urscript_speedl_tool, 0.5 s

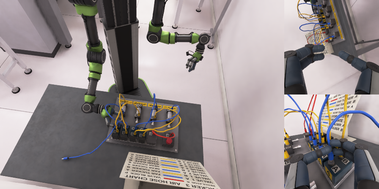R -121 961 349, 70 0 -72, -71 -9 -69, 0, tips 0 -8 126, 12 4 132, -12 9 129. L 352 891 734, -53 38 -76, 40 90 17, 31, tips 0 24 129, 12 -24 130, -12 -24 130. Base. Camera 1073, 2 86 51, 100 -2 0

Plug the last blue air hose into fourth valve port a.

speedl(in_tool([-0.024, -0.003, -0.005, 0.00, 0.00, 0.00]), a=5) # right
rq_move(255) # right
set_thumb([0.000, 0.000, 0.000]) # right
set_index([0.000, 0.000, 0.000]) # right
set_middle([0.000, 0.000, 0.000]) # right
speedl(in_tool([0.000, 0.000, -0.001, 0.00, 0.00, 0.00]), a=5) # left
rq_move(192) # left
set_thumb([0.000, 0.000, 0.000]) # left
set_index([0.000, 0.000, 0.000]) # left
set_middle([0.000, 0.000, 0.000]) # left
set_base([0.000, 0.000, 0.000])
